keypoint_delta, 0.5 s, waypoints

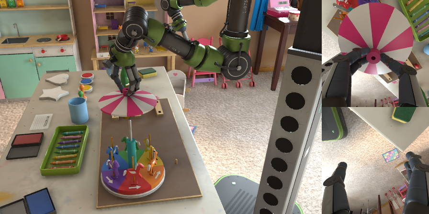R 97 531 1641, -1 100 1, -76 -2 65, 126, tips 0 -75 146, 12 74 147, -12 74 147. L -118 440 888, 5 100 -7, -79 8 60, 19, tips 0 17 144, 12 -19 146, -12 -20 146. Base. Camera 707, 0 50 87, 100 0 0

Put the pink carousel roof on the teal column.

R500500500499501500499501500 L516465386509498499487502517t500474487i500524490m500525490 B500500500
